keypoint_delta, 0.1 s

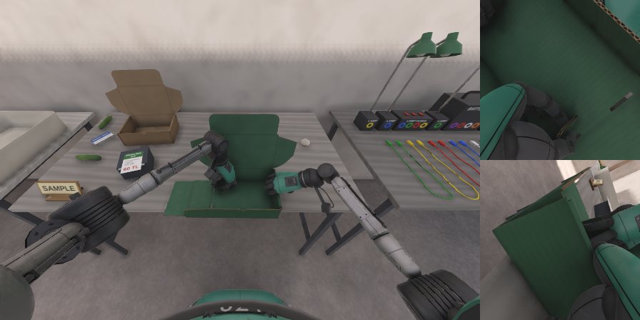R 138 575 382, -21 90 39, -97 -15 -18, 18, tips 10 23 125, 20 57 123, 4 57 122, -12 56 120, -27 61 110. L -96 552 398, -55 83 10, -83 -56 7, 23, tips 24 -47 121, 23 -67 124, 0 -103 124, -12 -107 121, -29 -103 103. Base. Head 0 43. Camera 1377, 0 72 70, 100 0 0

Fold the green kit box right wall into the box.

R504516498490495504519501509t500500500i499488495m501497499r499499500l500500500 L505517501499497496470483497t498474485i497525491m508499502r500501501l500500500 B500500500
